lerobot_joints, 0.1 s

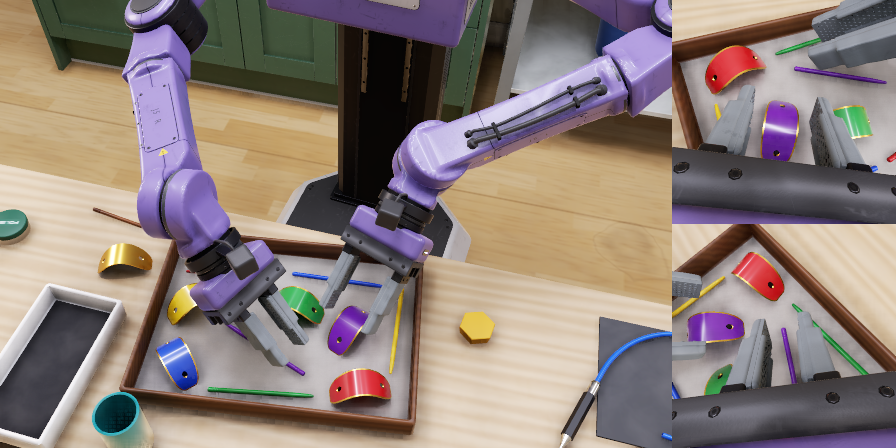R joints 76 -2 108 36 81 63 -63, 686 108 61, 23 68 -70, 95 -32 0, 27. L joints 103 51 60 111 26 47 62, 615 165 64, 74 -21 -64, -28 -96 0, 52. Torso joints 649. Camera 1045 309 768, -60 -23 -77, -35 94 0
{"right_j1.pos": 76.0, "right_j2.pos": -2.0, "right_j3.pos": 108.1, "right_j4.pos": 36.2, "right_j5.pos": 80.5, "right_j6.pos": 62.9, "right_j7.pos": -63.0, "right_grip.pos": 28, "left_j1.pos": 103.2, "left_j2.pos": 51.5, "left_j3.pos": 60.4, "left_j4.pos": 111.4, "left_j5.pos": 26.0, "left_j6.pos": 46.8, "left_j7.pos": 62.2, "left_grip.pos": 56, "t1.pos": 648.8}

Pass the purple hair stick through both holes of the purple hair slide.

{"right_j1.pos": 75.8, "right_j2.pos": -2.1, "right_j3.pos": 108.0, "right_j4.pos": 36.2, "right_j5.pos": 80.5, "right_j6.pos": 62.6, "right_j7.pos": -62.8, "right_grip.pos": 28, "left_j1.pos": 103.2, "left_j2.pos": 51.1, "left_j3.pos": 60.1, "left_j4.pos": 111.5, "left_j5.pos": 26.6, "left_j6.pos": 47.0, "left_j7.pos": 61.8, "left_grip.pos": 56, "t1.pos": 648.8}
